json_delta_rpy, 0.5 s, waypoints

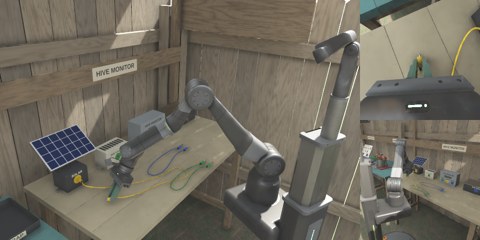R 339 604 33, -6 50 -86, 99 13 0, 12. Base. Camera -656 884 841, 78 -48 -40, -50 -86 4

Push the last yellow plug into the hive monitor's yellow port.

{"arm": {"position": {"x": 65.0, "y": -86.7, "z": 60.5}, "rotation": {"roll": 0.0, "pitch": 0.0, "yaw": -11.0}, "grip": 0.00}, "base": {"forward": 0.1, "left": 0.1, "turn_left": 0.0}}
